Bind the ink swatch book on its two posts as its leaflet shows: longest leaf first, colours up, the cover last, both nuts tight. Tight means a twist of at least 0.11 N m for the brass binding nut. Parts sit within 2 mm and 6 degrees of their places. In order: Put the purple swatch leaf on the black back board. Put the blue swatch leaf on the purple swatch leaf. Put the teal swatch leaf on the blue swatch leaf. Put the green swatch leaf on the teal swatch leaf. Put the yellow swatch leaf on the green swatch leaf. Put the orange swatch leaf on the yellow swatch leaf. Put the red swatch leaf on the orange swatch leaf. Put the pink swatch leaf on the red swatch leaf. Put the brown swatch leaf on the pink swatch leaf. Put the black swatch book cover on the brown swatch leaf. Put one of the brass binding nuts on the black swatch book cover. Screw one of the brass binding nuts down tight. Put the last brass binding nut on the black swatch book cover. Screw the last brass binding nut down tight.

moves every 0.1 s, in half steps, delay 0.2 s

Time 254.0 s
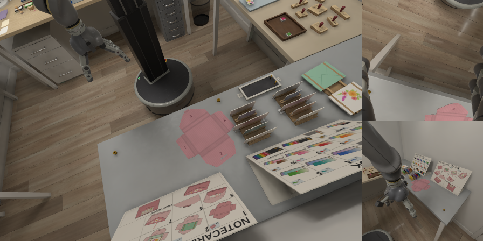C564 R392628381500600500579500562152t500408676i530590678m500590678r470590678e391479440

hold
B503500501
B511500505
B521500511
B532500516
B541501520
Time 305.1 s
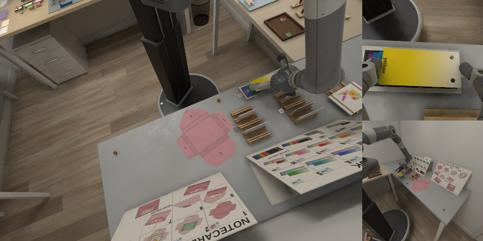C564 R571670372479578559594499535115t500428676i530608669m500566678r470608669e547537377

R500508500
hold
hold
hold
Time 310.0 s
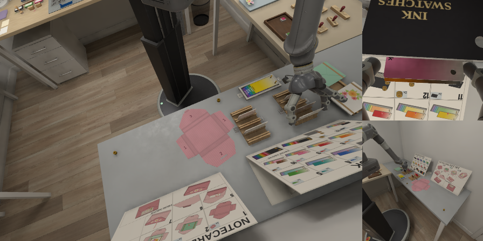C564 R602671328526572435593500537124t500425676i530625657m500572679r470625657e570537423

Rt500505500m500496500
Rm500494500
Rt500502500m500494500
Rt500503500m500495500
Rt500503500m500494500
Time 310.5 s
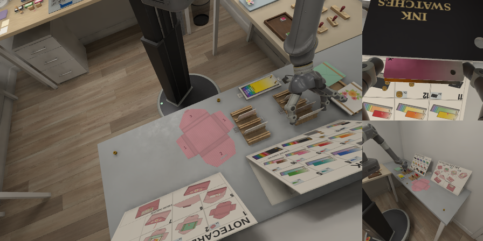C564 R602671328526572435593500537115t500429676i530625657m500567678r470625657e570537423

Rt500504500m500494500
Rt500501500m500499500
Rt500502501i500498502m500496501r500499501
R500498500t500503501i500495505m500494501r500496504
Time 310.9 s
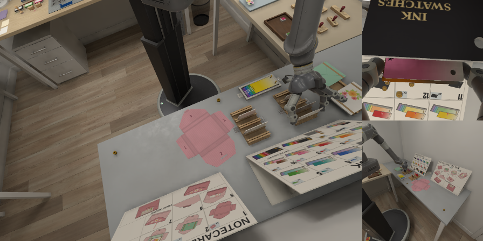C564 R602671328526572435593500537107t500432675i530625657m500562678r470625657e570537423

R500486500t500505501i500493506m500493501r500494505
R500470500501500501500m500494500r500494505
R501454499508500503500i500495504r500495504
R501444499518502507500i500496503m500494500r500494504
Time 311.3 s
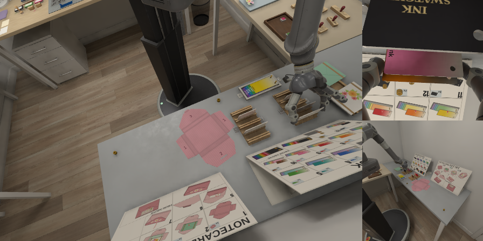C564 R602669328526572435593500537106t500432676i530619662m500561678r470620661e569536423

R496442501527502510500i500496503r500495504
R490448510532502513500i500497502r500495503
R478464527534502515500i500497502r500495503
R471480542535502513500i500497502r500497502
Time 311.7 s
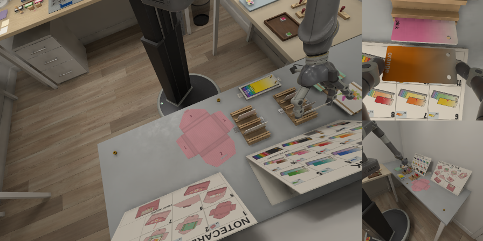C564 R602657329521582446593500537106t500432676i530615665m500561678r470614666e564522418

R464492549535502513500i500497502r500497502
R461496552535500513500e471470467
R460498553537500515500e474478470
R461500555537500515500i500498501e475484466
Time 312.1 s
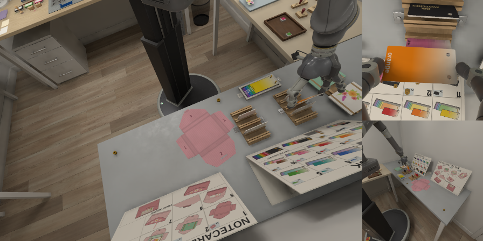C564 R595654339512594468593501536106t500432676i530611668m500561678r470609669e556509410

R461500555537502515500e478490466
R460500553535502513500
R461500555535500513500
R461500555535500516500
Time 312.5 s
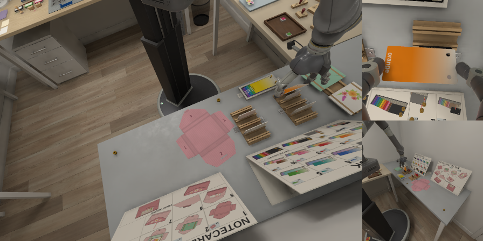C564 R586654351502600493593501536106t500432676i530609669m500561678r470608669e551505404

R463504550535502516500
R465510548537502515500
R467520541537500515500
R474532534535500513500
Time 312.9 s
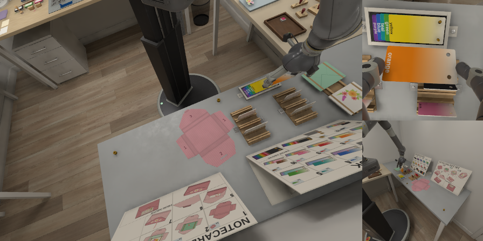C564 R578654363491598518593502536106t500432676i530609669m500561678r470608669e548506397

R483546525537502512500
R491554517535502510500
R493550507528502509500
R496540504520502506500
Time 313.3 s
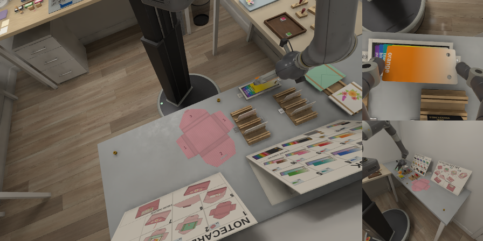C564 R572663371481587546593501536106t500432676i530609669m500561678r470608669e548523384

R497522503510502504500
hold
hold
R500500500
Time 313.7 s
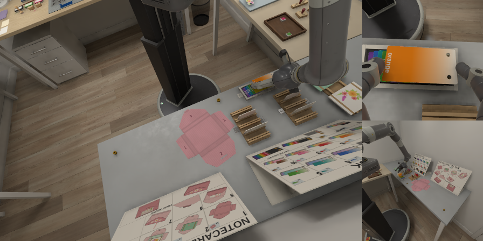C564 R572668372479582554594501535106t500432676i530609669m500561678r470608669e548533380

hold
R504508499
R504514499
R501516499
R501516499499500499500e506512503
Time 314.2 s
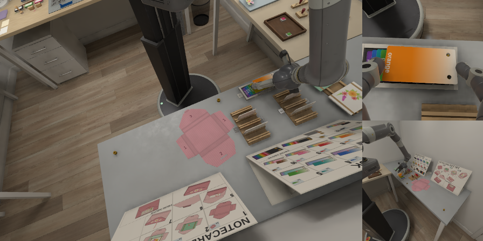C564 R572669371479582553594501535106t500432676i530609669m500561678r470608669e548534380

hold
hold
hold
hold
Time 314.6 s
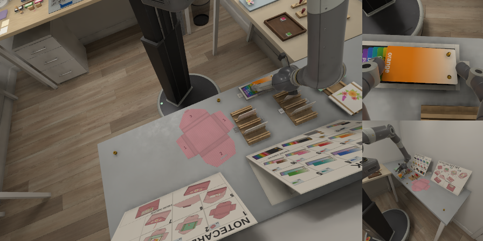C564 R573672371479582553594501535106t500432676i530609669m500561678r470608669e549536380

R500500500t500502500m500497500
R500500500503500500500t500499500m500499500
Rt500498500m500502500
R500500500500500500500t500497500m500503500
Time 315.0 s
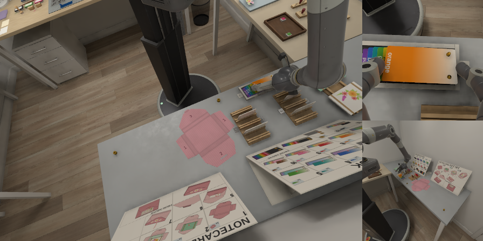C564 R573672371479582554594501535107t500431676i530609669m500561678r470608669e549537380

R500500500t500496500m500504500
R500496500t500497500i500501499m500504500r500501499
R500482494494500497500t500500499i500508494m500504500r500508494
R500464489486500494500t500502500i500512492r500512491
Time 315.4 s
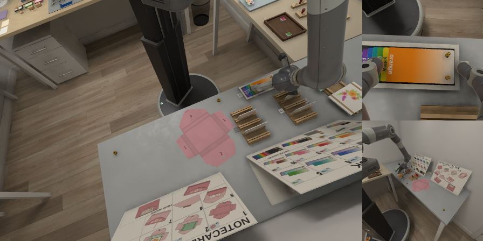C564 R573672371479582554594501535113t500428676i530609669m500564678r470608669e549537380

R493450476476498490500i500511492r500512491
R485448462470498487500i500508494r500509494
R475458443469500488500i500503497r500506496
R466474430469500488500i500505496
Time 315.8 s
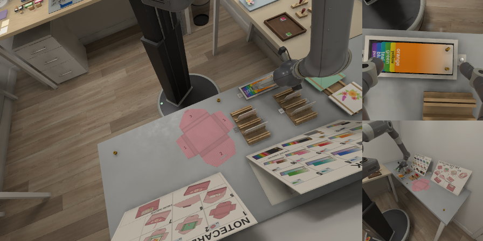C564 R572664367484589542593500536114t500429676i530620661m500567678r470620661e548525383

R460484422468498487500i500504496r500501499
R457488419466498488500e476458504
R457488419466500488500r500502498e477466503
R457490419466500488500i500501499r500504497
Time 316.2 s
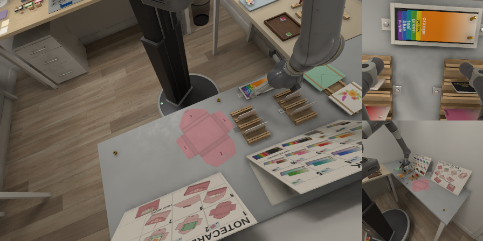C564 R563658348494598517593499536114t500430676i530624658m500567678r470622659e540508385

R459490420466500488500
R459490420468500487500r500502498
R460490424469500488500
R464490429470500490500
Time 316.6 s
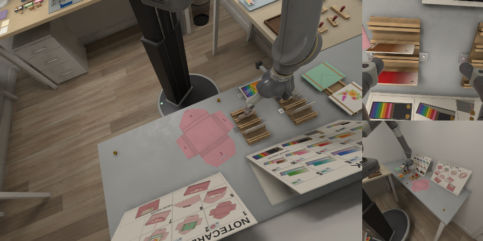C564 R554656330504600492593499536114t500430676i530625657m500567678r470625657e532502382

R474494447477500491500
R484496466486500494500
R492498483492500497500
R499500496
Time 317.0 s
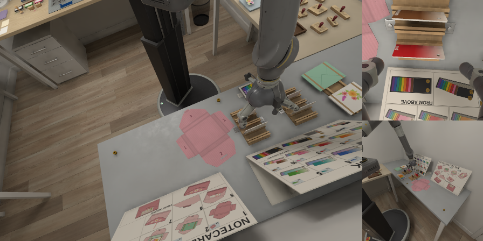C564 R548655318509597477593500536114t500430676i530625657m500567678r470625657e526500377

hold
hold
R500510500492500497500
R500520500482498493500
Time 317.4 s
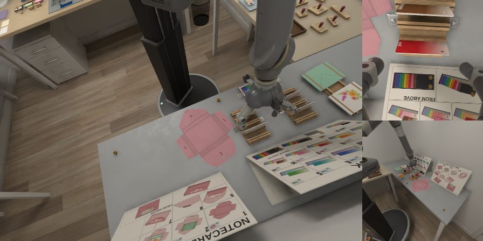C564 R548655317510596474593500536114t500430676i530625657m500567678r470625657e524500376

R499528501475498491500
R499530501469500488500
R500532503468500487500e474538456
R500532503468498487500
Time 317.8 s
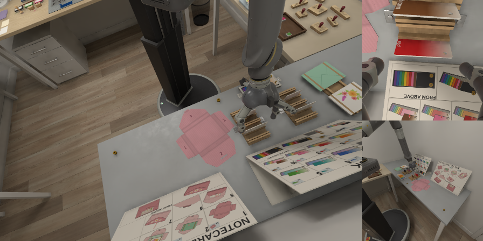C564 R548659316515591461593500537114t500430676i530625657m500567678r470625657e522502373

R499538501468498487500
R500542503469498488500
R501538504476498490500
R500532506482498493500
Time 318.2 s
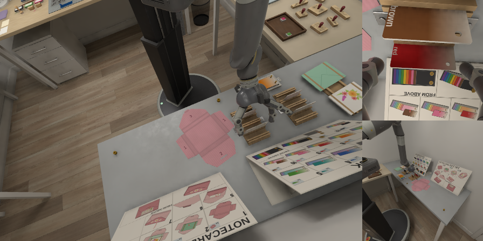C564 R548666316523578441593500537114t500430676i530625657m500567678r470625657e519513364

R499520501
R500508500496500499500
R500500500
hold
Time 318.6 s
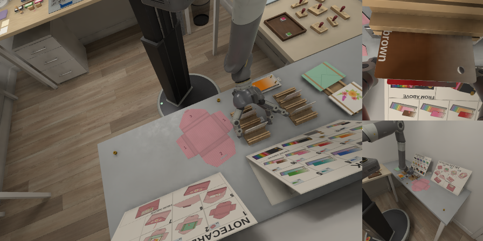C564 R548672316527570434593501538114t500430676i530625657m500567678r470625657e520525360

Rt500504500m500496500
Rt500505500
Rt500505500m500496500
Rm500495500
Rt500502500
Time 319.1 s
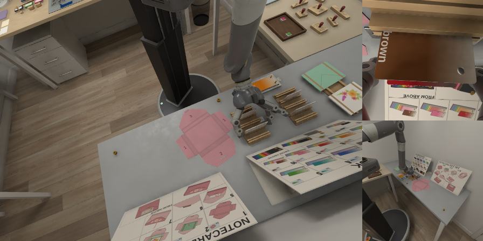C564 R548672317527570433593501538109t500432676i530625657m500565678r470625657e521525360

Rt500502500m500495500
Rt500503500m500495500
Rt500504500m500495500
Rt500504500m500495500
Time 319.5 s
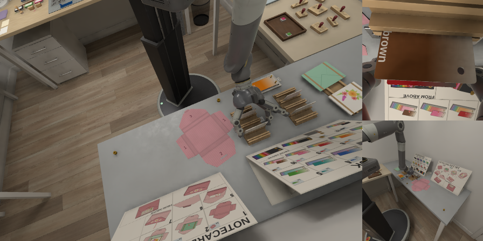C564 R548672317527570433593501538102t500435676i530625657m500560678r470625657e521525360

Rt500501500m500498500
Rt500502500i500495505m500494500r500495504
Ri500493506r500493506
R500498500t500505500i500493506m500493500r500493506
R500484500i500494505r500492506e492486500
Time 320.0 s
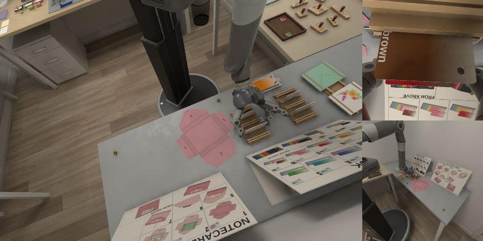C564 R548672317527570433593501538098t500436676i530624657m500557678r470624658e521525360

R500468500503500500500r500493505e487466507
R500452497510502504500i500501499r500494504e486436520
R500444500518502507500r500494504e490416535
R507444510527502510500e498410549
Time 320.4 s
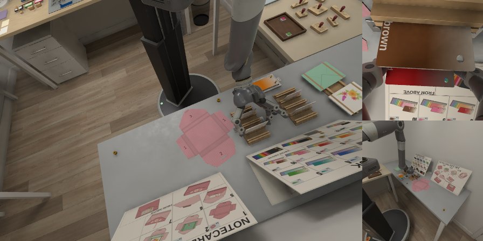C564 R548667317526571434593500537096t500437676i530614666m500556678r470613666e518518362

R512454524535502513500
R522470543537502515500
R530488557537502515500
R536498566537502515500
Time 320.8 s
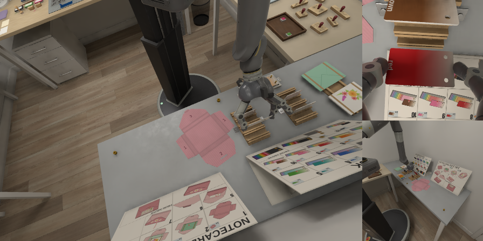C564 R549657319520583448593500536096t500437676i530612668m500556678r470609669e518504370

R534498567537502515500
R534498567537500515500
R533498566537500515500
R533498566535500516500
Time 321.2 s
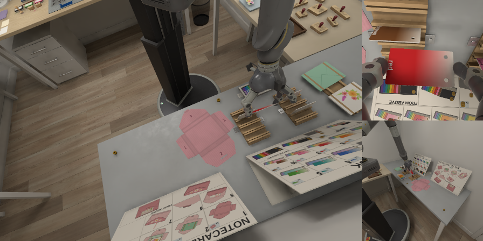C564 R556656333511595471593500536096t500437676i530612668m500556678r470609669e532498385

R533500566535500516500
R532500564535502516500e543532527
R532502564535502516500e537534517
R533504566537500515500e527538502
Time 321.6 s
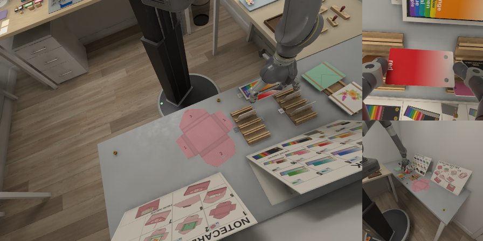C564 R564656350499600500593501536096t500437676i530612668m500556678r470609669e546503398

R530506563537500515500e523544489
R525514554537502515500e520554478
R521526547537502515500e517570466
R515540538538500513500e515588455
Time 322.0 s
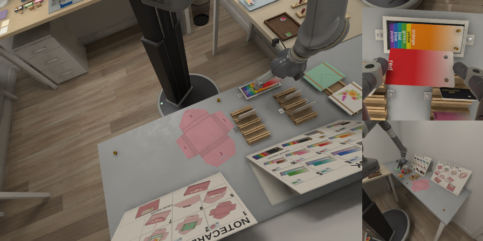C564 R569656363489597523593502536096t500437676i530612668m500556678r470609669e550509398

R510550527537500512500
R504550516530502510500
R500542506521502507500
R499524501
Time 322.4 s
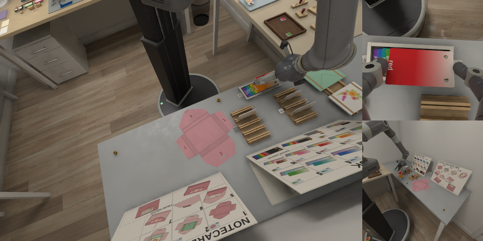C564 R573663372480586547593502536096t500437676i530612668m500556678r470609669e554526390

R499508501504500499500
hold
hold
R501506499499502499500
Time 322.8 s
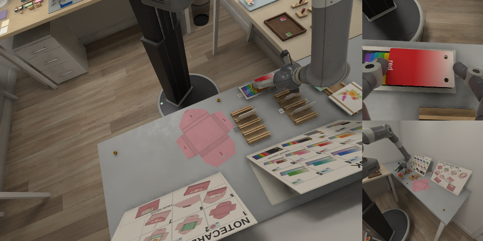C564 R573669373477580556593501536096t500437676i530612668m500556678r470609669e553537385

R504512499
R503516500
R501514501
R500508500
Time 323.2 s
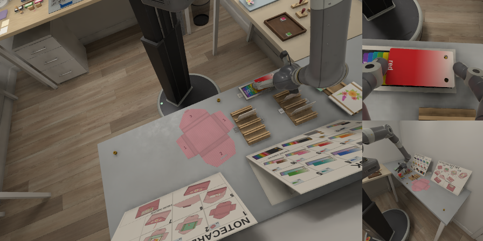C564 R573670373478580556594501535096t500437676i530612668m500556678r470609669e553538385

R500502500
hold
hold
Rt500503500i500503498m500495500
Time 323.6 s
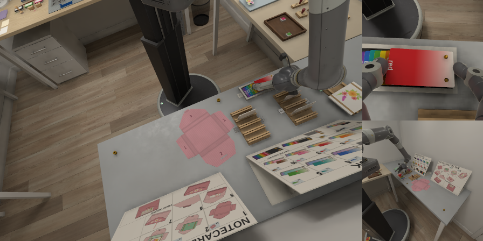C564 R573672373478580556594501535096t500437676i530612668m500556678r470609669e553539384

R500500500501500501500t500501500i500501499m500498500
Rt500499500i500501500m500501500
Rt500498500i500499501m500502500
Rt500496500m500503500
R500496500497500500500t500496500m500504500
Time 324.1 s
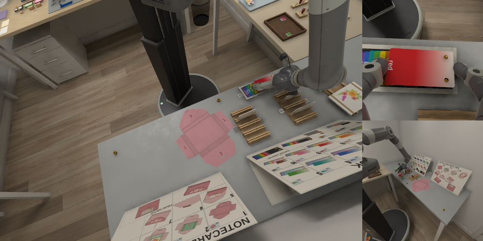C564 R573672373478580556594501535098t500436676i530613667m500557678r470609669e553540384

R503482494490500496500t500498500i500502498m500505500r500503498
R506468489483500491500t500501500i500508494r500509494
R513460479476500490500i500510492m500502500r500512491
R520462469470498490500i500509492r500511491
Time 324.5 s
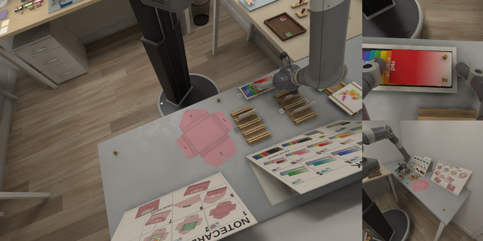C564 R574671372479582554594501535105t500433676i530612668m500561678r470609669e554537385

R529470461468498490500i500505495r500508494e506444544
R533478457468500487500i500505496r500505496e508456543
R535482452468500487500i500505496e507466535
R536482451468500490500r500501499
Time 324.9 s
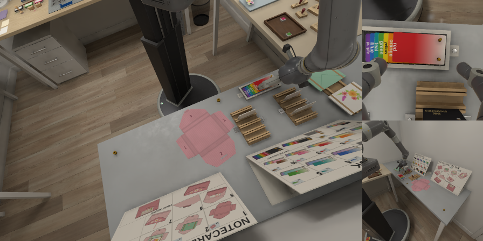C564 R578663365486592535593500536105t500434676i530619662m500563678r470622659e554523393

R537484452468500490500i500504496
R539484454468498487500
R536484454468498487500
R536484451466500488500
